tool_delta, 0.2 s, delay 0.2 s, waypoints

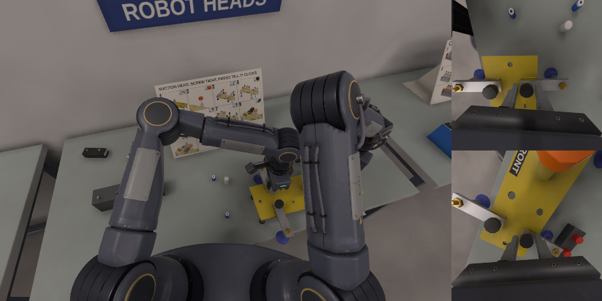R 394 634 381, 0 100 0, -76 0 65, 35. L 153 635 318, 0 100 0, -15 0 99, 35. Base. Head 1 54. Camera 1596, 0 81 59, 100 0 0

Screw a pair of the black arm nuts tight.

R500500500500500423500 L500499500500501418500 B500501500
